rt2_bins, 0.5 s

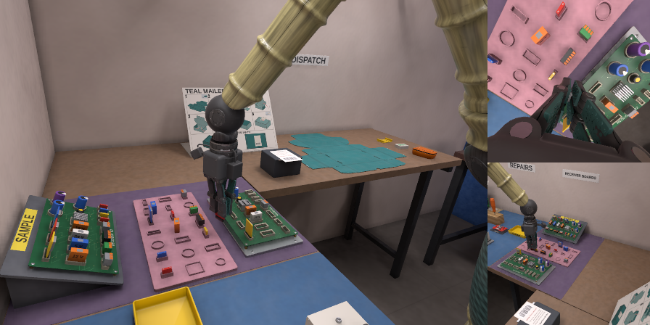R 679 -281 71, 1 0 -100, -67 -74 0, 6. Base. Camera 650 370 448, -3 -93 -37, -100 1 6

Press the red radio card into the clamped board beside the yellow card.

0 92 123 123 128 126 61 255 128 128 128
